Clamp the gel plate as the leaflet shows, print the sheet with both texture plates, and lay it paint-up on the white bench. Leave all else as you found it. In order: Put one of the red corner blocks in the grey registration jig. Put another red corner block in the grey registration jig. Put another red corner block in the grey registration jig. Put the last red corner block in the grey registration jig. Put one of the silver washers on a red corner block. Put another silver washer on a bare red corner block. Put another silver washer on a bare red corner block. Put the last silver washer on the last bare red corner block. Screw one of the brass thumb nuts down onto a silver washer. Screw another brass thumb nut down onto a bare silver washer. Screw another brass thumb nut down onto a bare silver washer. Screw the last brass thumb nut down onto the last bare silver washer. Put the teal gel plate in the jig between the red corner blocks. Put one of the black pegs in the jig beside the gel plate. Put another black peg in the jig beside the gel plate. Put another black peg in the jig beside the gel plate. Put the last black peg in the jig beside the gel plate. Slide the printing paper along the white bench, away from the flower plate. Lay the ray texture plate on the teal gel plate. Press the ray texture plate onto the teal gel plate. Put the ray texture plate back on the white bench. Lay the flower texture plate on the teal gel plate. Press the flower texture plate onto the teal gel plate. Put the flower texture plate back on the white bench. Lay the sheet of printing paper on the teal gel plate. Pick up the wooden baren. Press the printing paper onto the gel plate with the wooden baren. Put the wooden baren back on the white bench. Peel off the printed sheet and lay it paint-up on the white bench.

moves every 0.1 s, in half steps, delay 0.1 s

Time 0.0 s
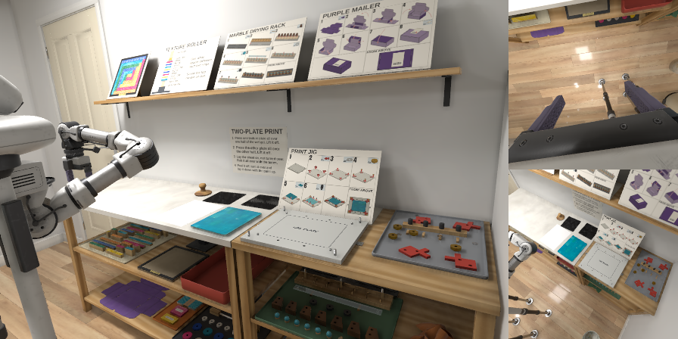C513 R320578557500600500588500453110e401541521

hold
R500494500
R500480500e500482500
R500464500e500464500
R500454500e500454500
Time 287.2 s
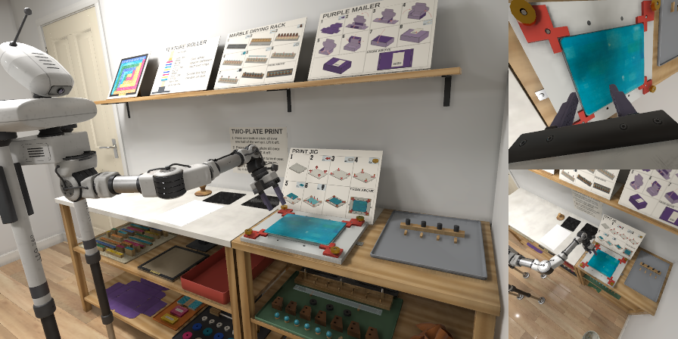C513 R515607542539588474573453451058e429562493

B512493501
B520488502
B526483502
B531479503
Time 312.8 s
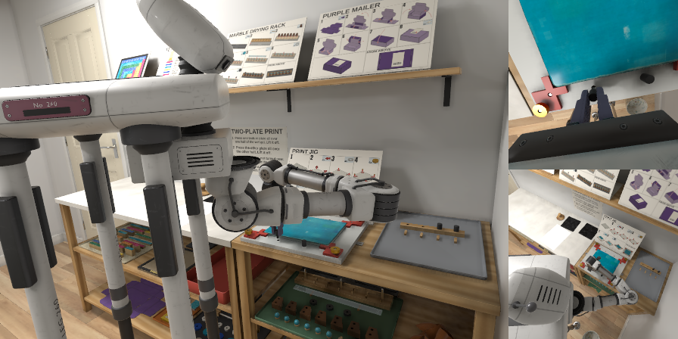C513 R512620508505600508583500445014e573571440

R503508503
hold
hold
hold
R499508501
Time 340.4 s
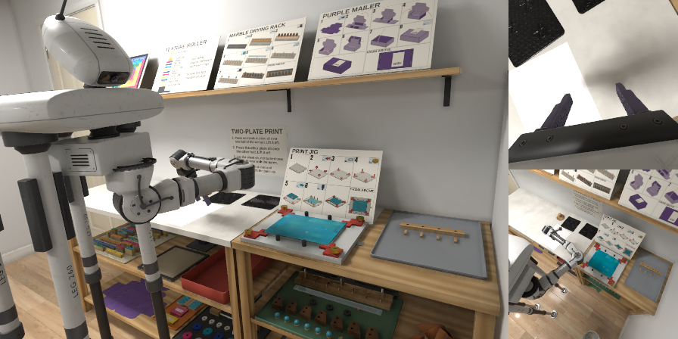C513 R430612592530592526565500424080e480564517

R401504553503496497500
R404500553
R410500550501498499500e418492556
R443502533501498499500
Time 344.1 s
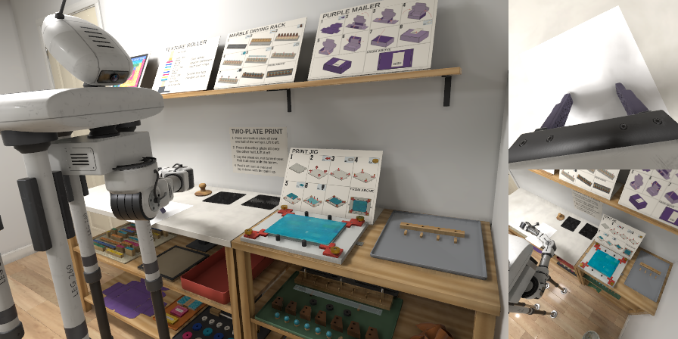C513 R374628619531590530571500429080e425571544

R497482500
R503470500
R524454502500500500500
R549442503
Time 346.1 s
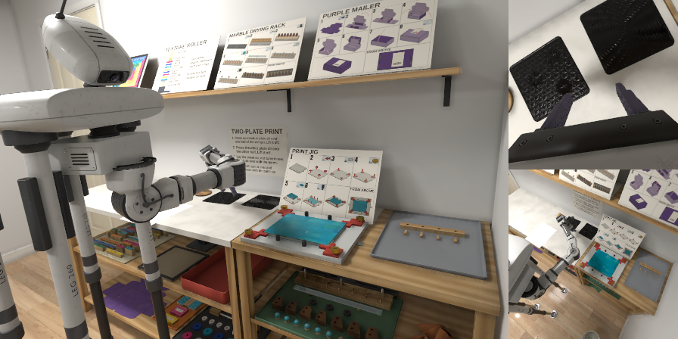C513 R467613623531591529568500427080e478565520

R613496503500504500500e520494478
R613496503e514488486
R612494504e509492492
R605494502501502499500
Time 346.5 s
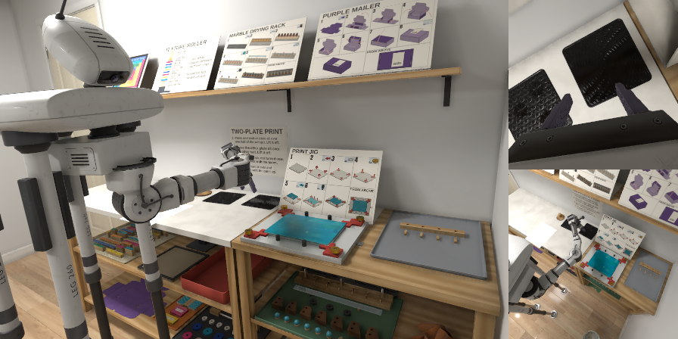C513 R494611624531591528567500425080e481563517

R566496503
R523500501
R500500500
hold
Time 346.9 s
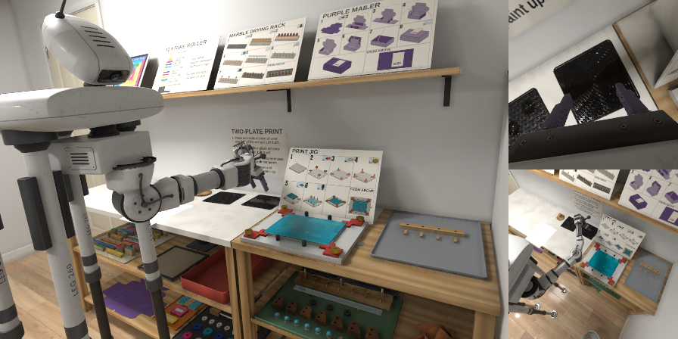C513 R500611624532590528566500425080e481564517

hold
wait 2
R515536513
R526570525
R526578525497498500500
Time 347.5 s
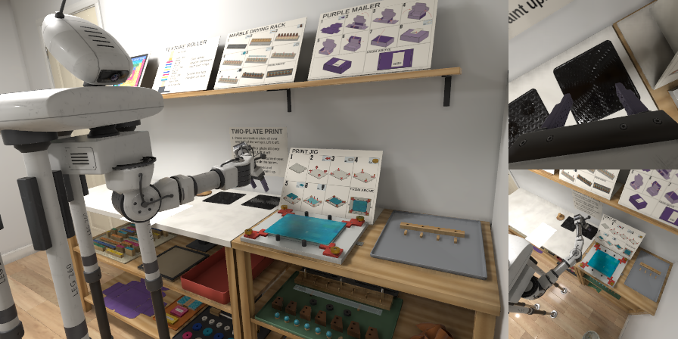C513 R503618626532591528566500425080e478567519

R518560516
R508542509
R503530503
R501514501
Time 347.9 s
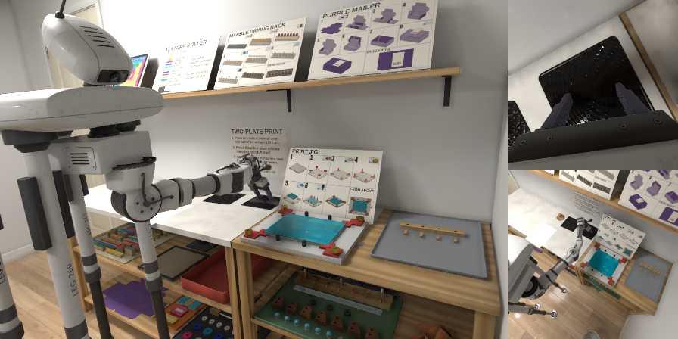C513 R506628629532591528567500425080e474572523

R500510500
hold
hold
R482510473e536498465
R462510445
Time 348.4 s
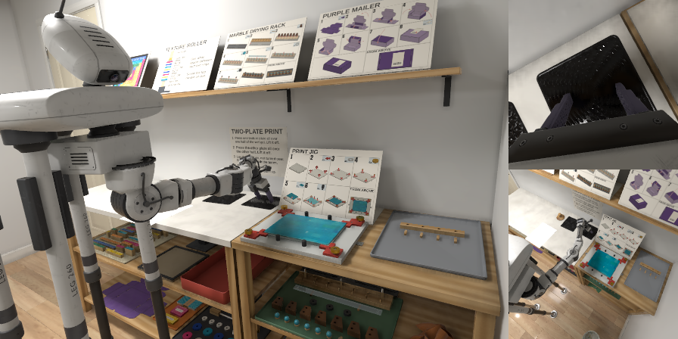C513 R504628627532590528567500425080e477572520

R454510428
R451508428500500503500
R452508430e547506436
R452508430e538504444
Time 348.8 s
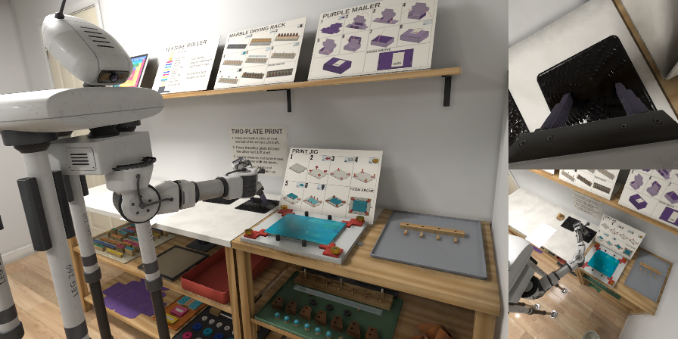C513 R496628614532590529567500425080e489573506

R452508430e532502450
R452506430
R452506430
R456506434
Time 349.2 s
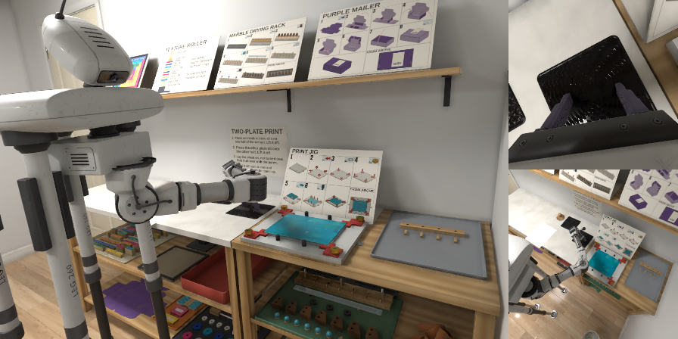C513 R485628598532590528567500426080e495573495

R471506458
hold
R497506497
hold
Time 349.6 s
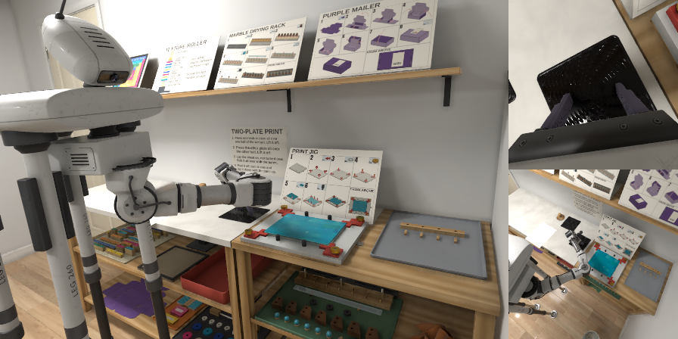C513 R482628592532590528567499425080e497574492

R494506494
R479508470e509498480
R462510445e513502468
R453512431e515506461
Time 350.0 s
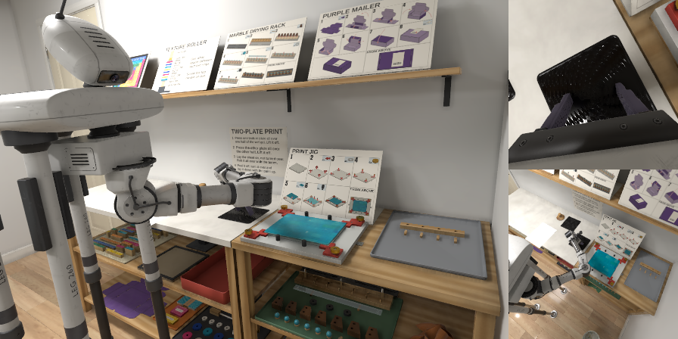C513 R478629587532590528567499426080e498574489

R452512430e512510463
R452510430e512510463
R452510430e511510465
R452512427e509510466
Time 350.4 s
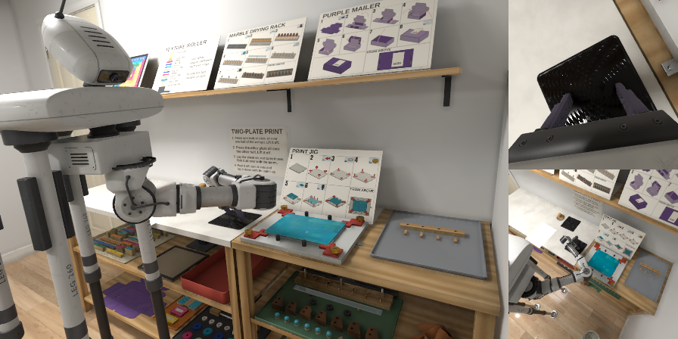C513 R469629574533590528567499426080e501574481

R451512428e508510470
R451512428498500504500e508514468
R452512430e506512472
R452512430e505510476
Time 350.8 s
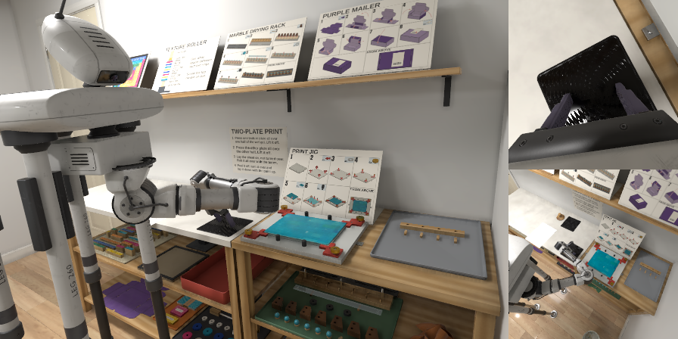C513 R458629558533590529567499426080e502575476

R455512432
R471512456
R488512481
hold
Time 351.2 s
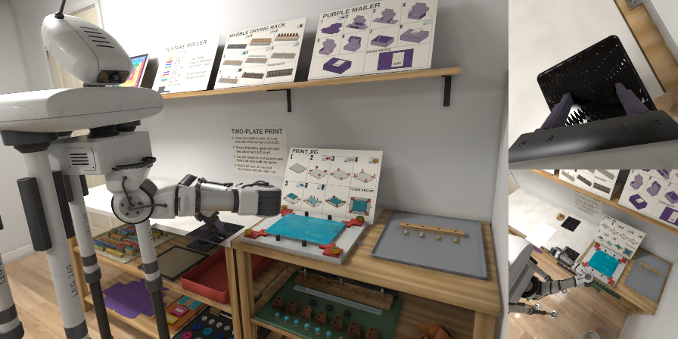C513 R453629549533590529567499426080e503576474

hold
R499498496
R499486496
R500474500
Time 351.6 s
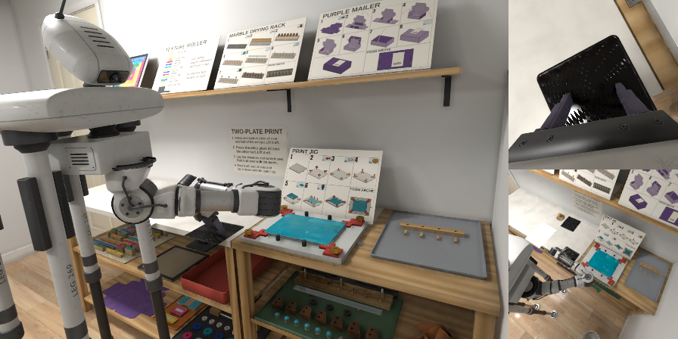C513 R452628548532591528567499426080e503576473

R500468500
R500454500e503474503
R500444500e504466504
R500462500e501480504
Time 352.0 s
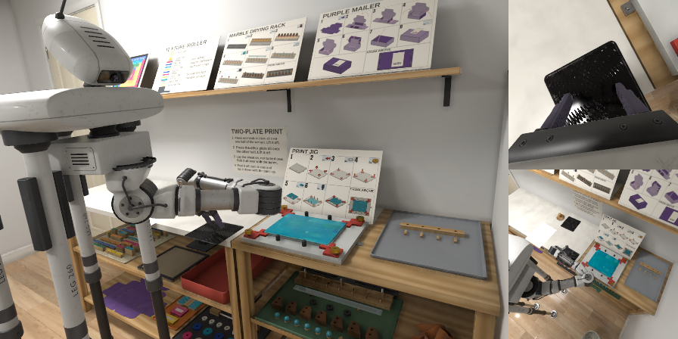C513 R452618548531591528567500426080e503571474

R500488500
hold
hold
hold
B496497498
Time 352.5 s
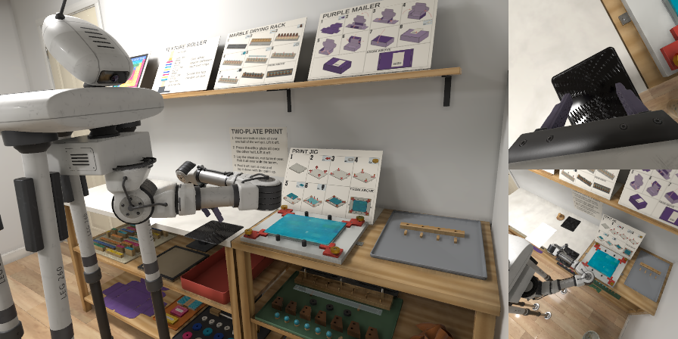C513 R452617548531591528567500426080e503571474

B488493495
B478488491
B469484487
B461480483
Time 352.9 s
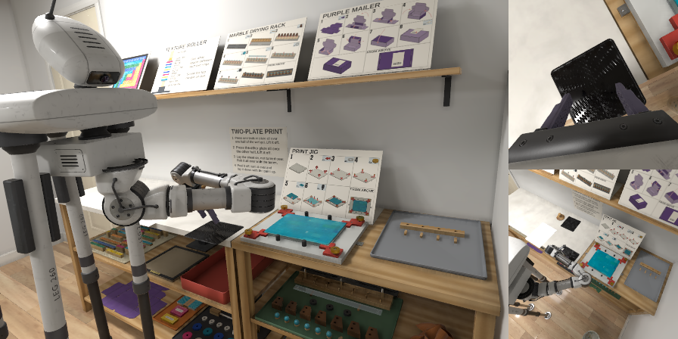C513 R445617544532591527565500424080e494571469

B454477480
B448474477
B443472476
B440470475
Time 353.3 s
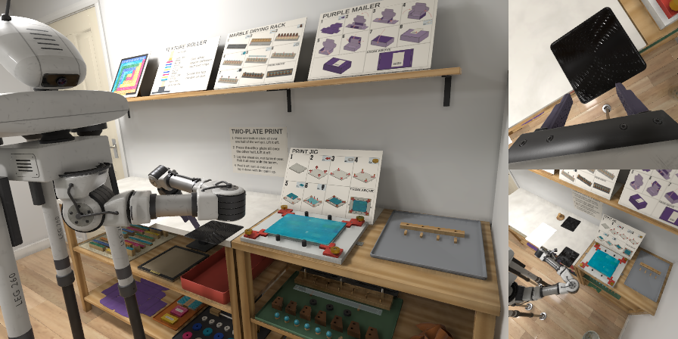C513 R422617534534591525559500419080e470571457

B439469474
B439469473
B439470474
R500500500 B442471475
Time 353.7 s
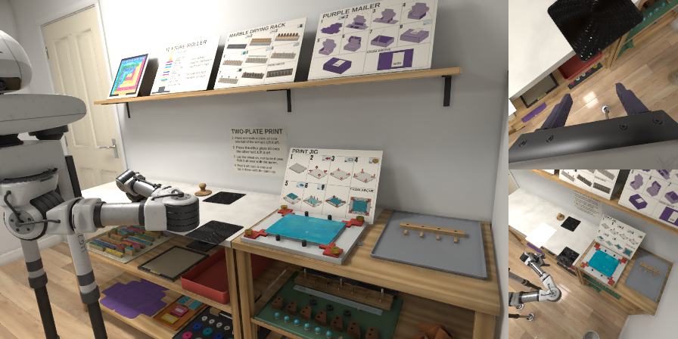C513 R401617526536591522553500415080e439571444

B446473477
B451476479
B458479481
B465482485
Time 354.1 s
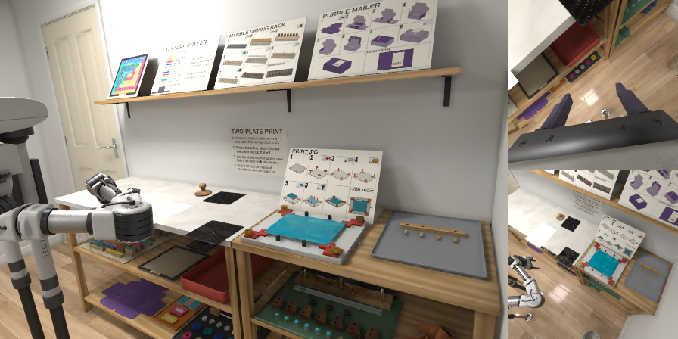C513 R380617520537591520548500412080e413571436

B473486489
B482491492
B492496496
hold
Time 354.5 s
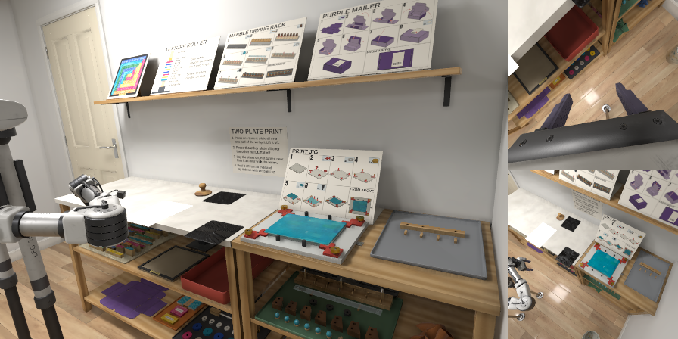C513 R372617518538591519546500411080e403571434

hold
hold
hold
hold
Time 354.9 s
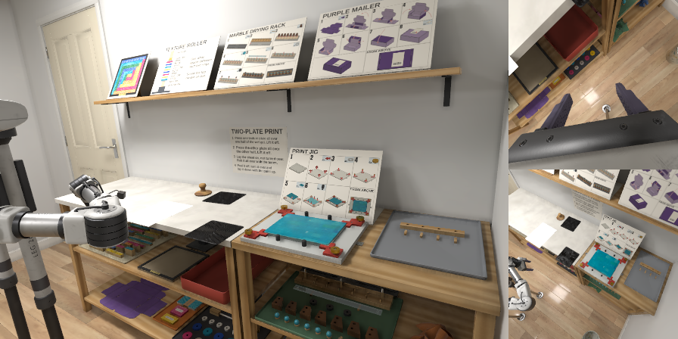C513 R373617518537591519546500411080e403571434

R544502494492472477460
R587502486481442454460e500436448
R604500484477430444460e494418431
R604498487479430443500e488424423
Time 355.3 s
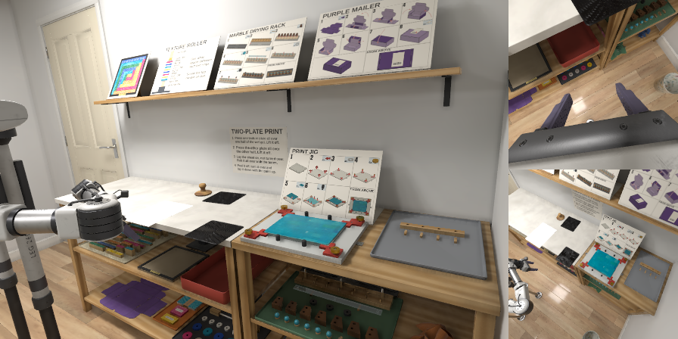C513 R390617516555579527572471437067e403560425

R602498488479430443461e481430419
R601500487479430443500e474436417
R599498488479428443500e466440424
R595498489479428443500e465448431
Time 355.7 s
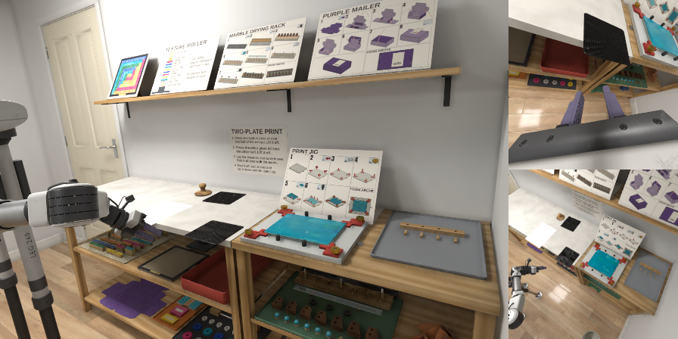C513 R409617514565562545575437479035e397546408

R595500489479430443500
R592500489477430444500
R592502489477430444500
R584502489480434447500
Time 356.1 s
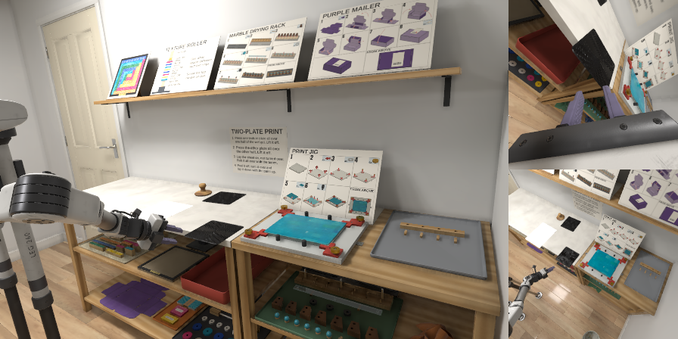C513 R429617512557546568542412524035e391541396

R551504490488458467500
R519504493495484489500
hold
R500498503
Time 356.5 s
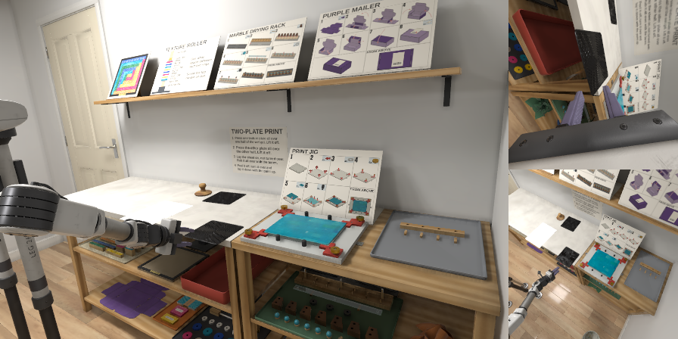C513 R436618510550543575523410536035e389544392

hold
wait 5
R501500501
hold
hold
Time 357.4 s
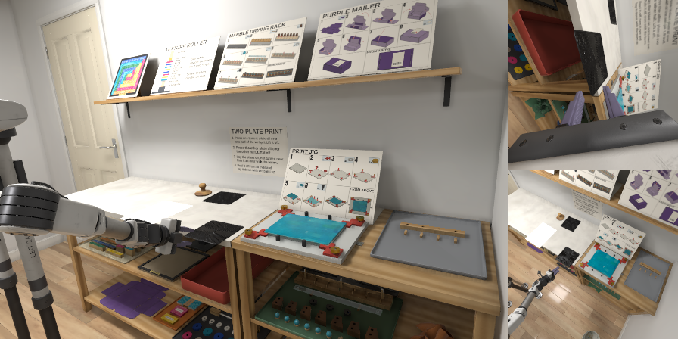C513 R436617511550543575523409536035e389544392

hold
R501522524519500488500e510588493
R503544547537500475500
R502554554543502473500e501700504
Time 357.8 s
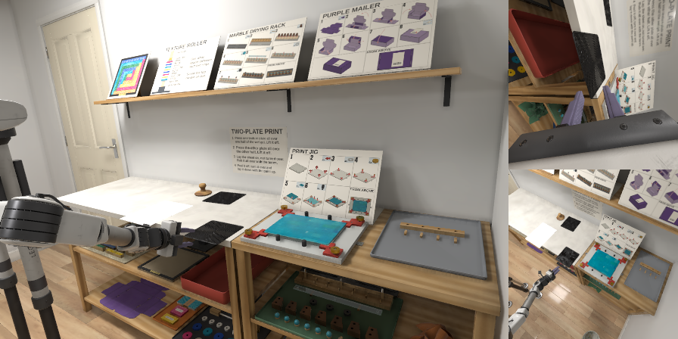C513 R436624517554524581513403520035e391563390

R503546550543502473500e484682521
R502536551533500477500
R513528546519502488500
R522512543
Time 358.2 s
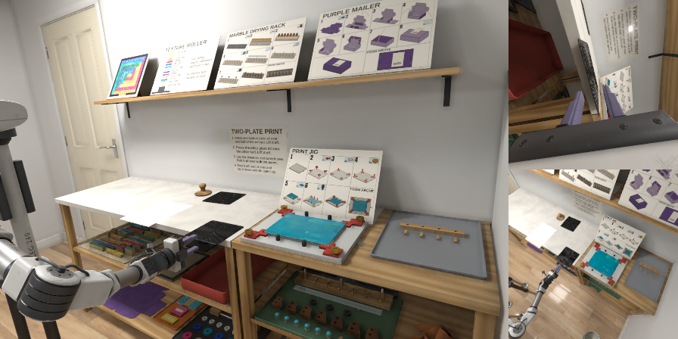C513 R438630527556500583500400500035e388593397

R526504542503500500500
R522502532500500500464
R511500514500500500500
hold
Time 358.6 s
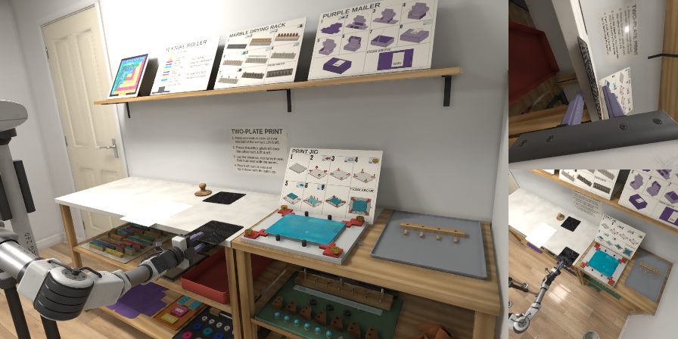C513 R442630533556500583500400500035e390596403

hold
hold
hold
hold
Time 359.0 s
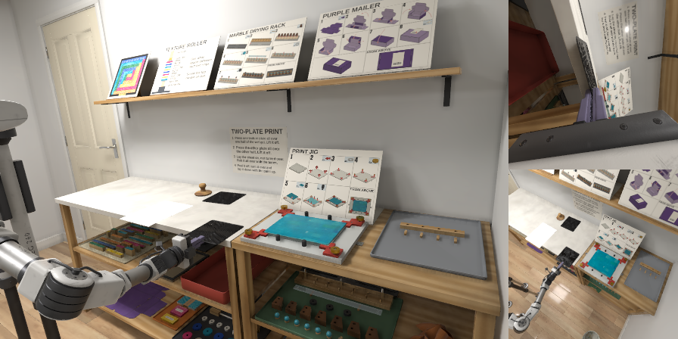C513 R442630533556500583500400500001e390596403

hold
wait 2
R500480500
R500456500e511464495
R500426500e517440492
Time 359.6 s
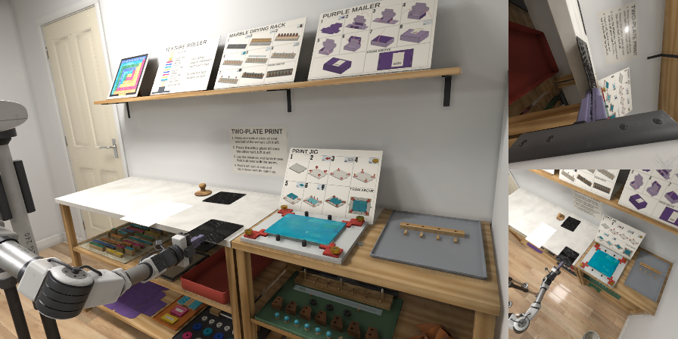C513 R442626533556500583500400500001e391592402

R500408500e519426491
R501398499e517416489
R500402500e513420490
R499438501e507448496
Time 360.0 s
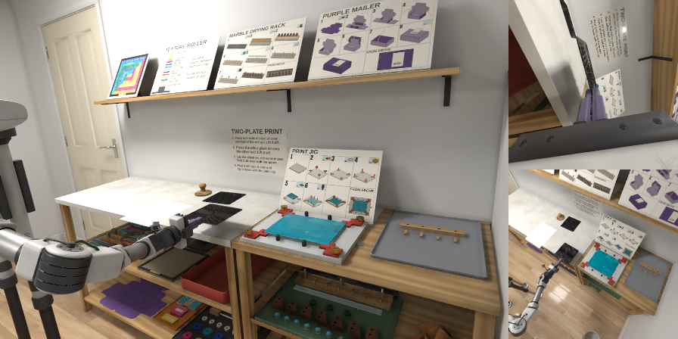C513 R442606533556500583500400500001e395575400

R501478501
hold
R500500500
B501500500
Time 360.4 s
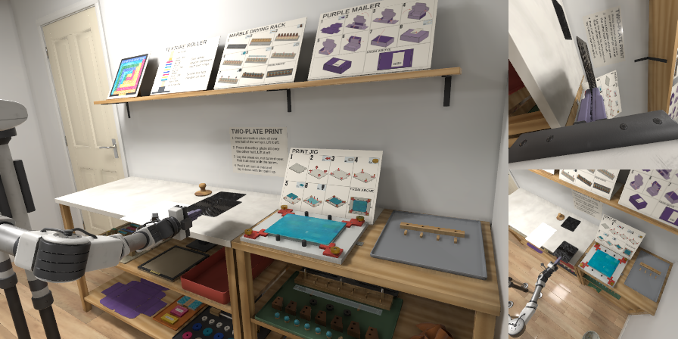C513 R442603533556500583500400500001e395573400

B504502500
B510504500
B517507499
B524510499
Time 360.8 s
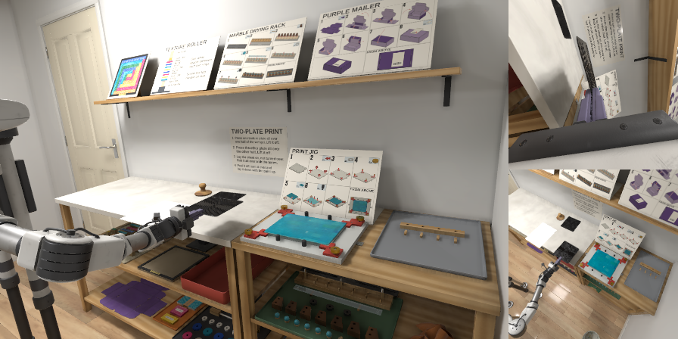C513 R446603532556500583500400500001e399573399

B531513499
B537516499
B542518499
B548520499
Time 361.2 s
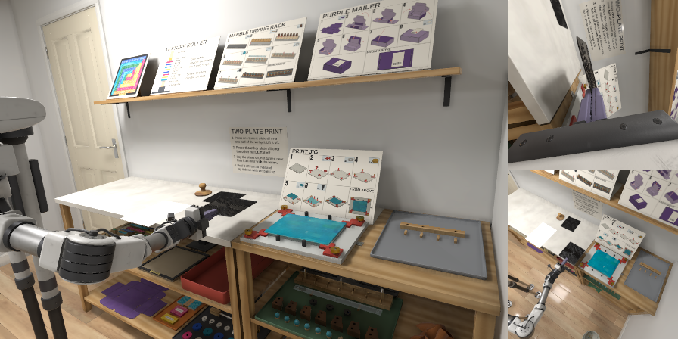C513 R462603528556500583500400500001e415573396

B553522498
B557524498
B560525498
B563527498
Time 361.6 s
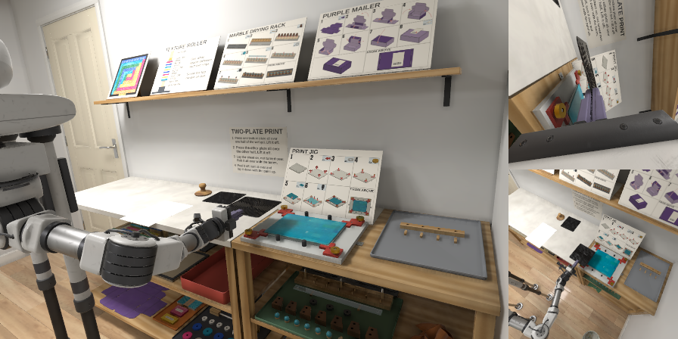C513 R492603522557500582500400500001e440573390

B565528498
B567528498
B567528498
B567528498
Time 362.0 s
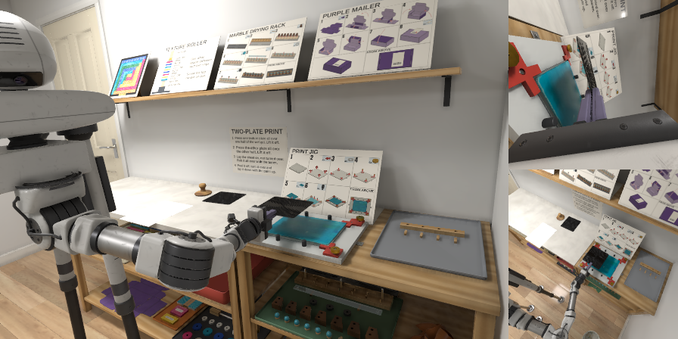C513 R519603516557500582500400500001e470573383

B566528498
B565527498
R500500500 B562526498
B559525498
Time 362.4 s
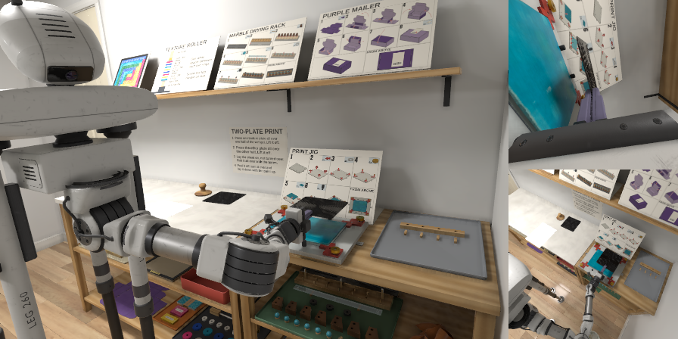C513 R552603508558500582500400500001e499573377

B555523499
B551521499
B546519499
B540517498
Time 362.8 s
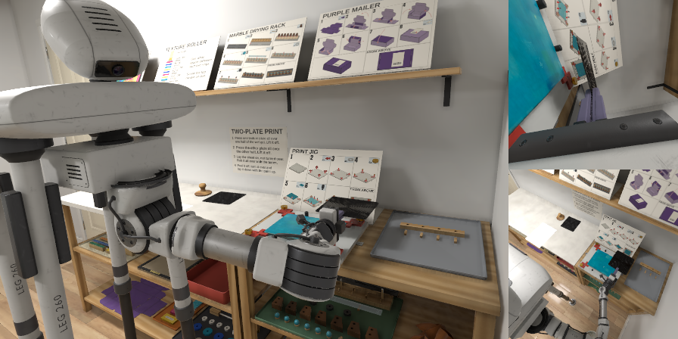C513 R573603503558500582500400500001e522573371

B534515499
B528512499
B521509499
B514506499
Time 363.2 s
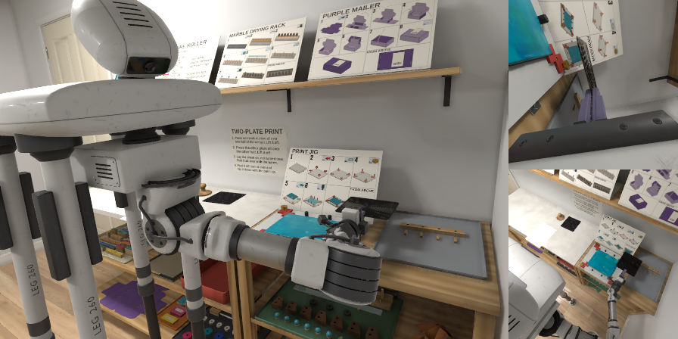C513 R587603499558500581500400500001e535573368

B507503500
hold
hold
hold
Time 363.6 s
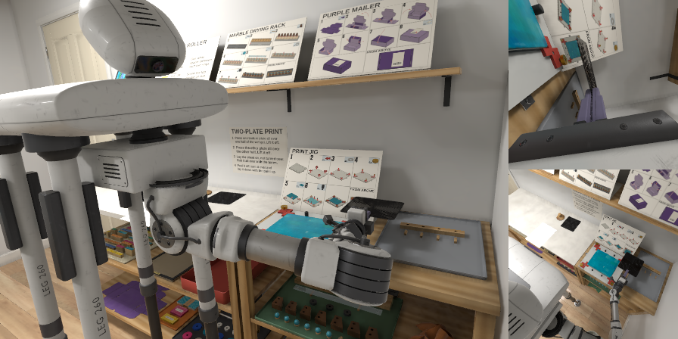C513 R588603499558500581500400500001e537573368

hold
R499500501500498500500
R493496507496484498500
R488494511492468497500e492498483
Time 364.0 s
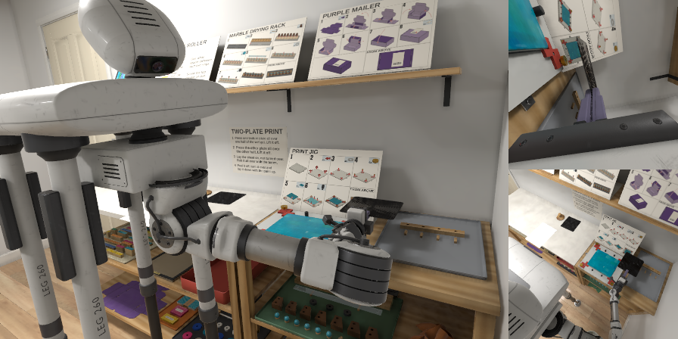C513 R587602500551501586499400502001e537573367

R486496511489462497500e485524478
R483496511487460498500e469590480
R484498510487462498500e453652495
R491502503486466497500e456648517
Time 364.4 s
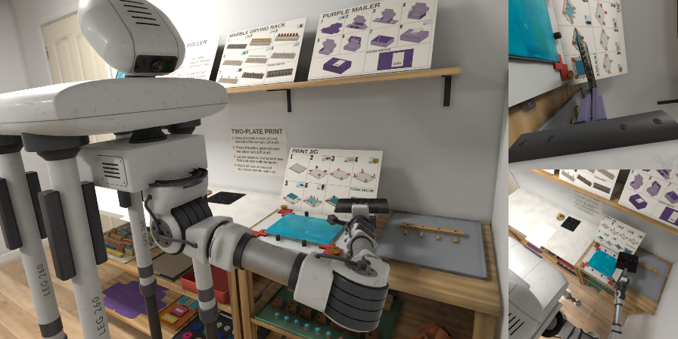C513 R583602503525509596496401510001e531589364

R487498504489466497500e477592531
R484496507490466498500e501532533
R481496509490462498500e518498533
R474498511483446497500e536478552
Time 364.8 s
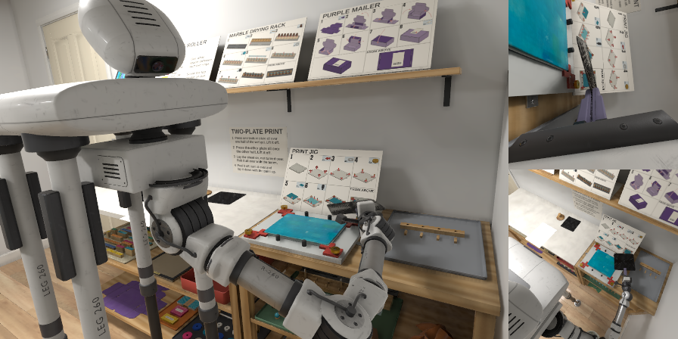C513 R581601504503516599492402516001e530600370

R469496511477426497500e555454580
R464494509475416497500e565432609
R464492506475414497500
R467492504475418497500
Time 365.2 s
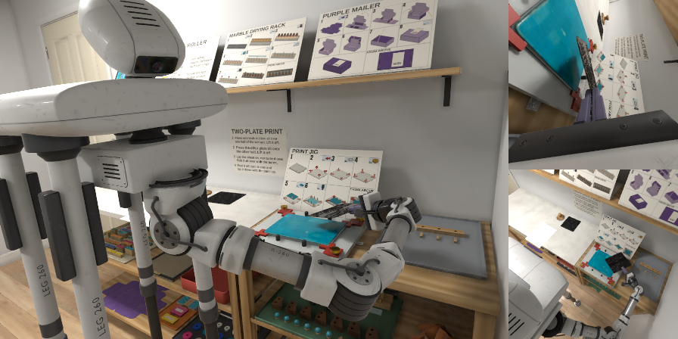C513 R574600506451532581477406524001e542588392

R472492502476424495500
R479492501482444495500
R490494501490474498500
R499500499
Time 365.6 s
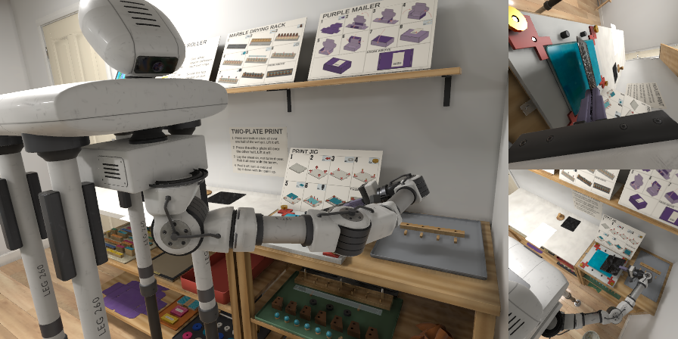C513 R570598506425542551465409523001e545576416

hold
hold
hold
hold
